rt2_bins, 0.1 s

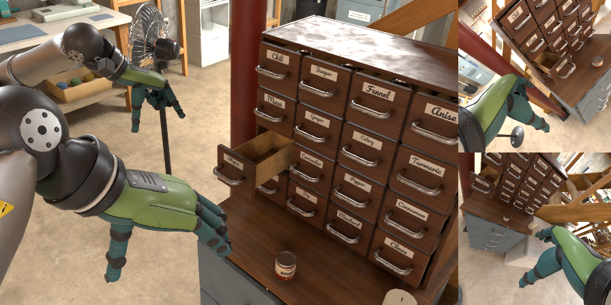R 533 0 365, 0 0 -100, 88 47 0, 96, tips 15 -12 123, 21 106 124, 4 106 125, -13 107 122, -28 104 102. L 454 468 272, 12 -3 -99, -90 -42 -9, 65, tips 15 8 124, 16 -100 125, 6 -44 75, -10 -40 66, -21 -39 60. Camera 603 -322 720, 1 83 -56, 100 -1 0

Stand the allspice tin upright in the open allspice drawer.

0 128 128 128 128 128 128 0 128 128 128 128 128 128 128 128 128 128 128 128 128 128 128 128 123 110 126 121 125 102 128 133 127 128 123 126 128 129 130 128 128 130 128 128 129
